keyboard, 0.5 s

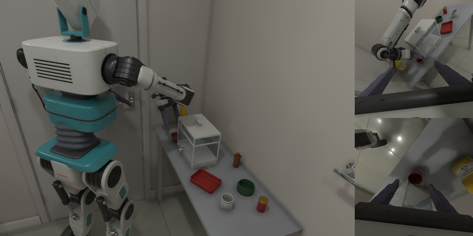R 1 665 1193, 29 92 -26, 62 3 78, 92. L -218 467 1167, 82 57 4, -25 42 -87, 128. Camera 773, 2 46 89, 100 -4 0

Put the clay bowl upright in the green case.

R> d5 f25 k2 q1 l5
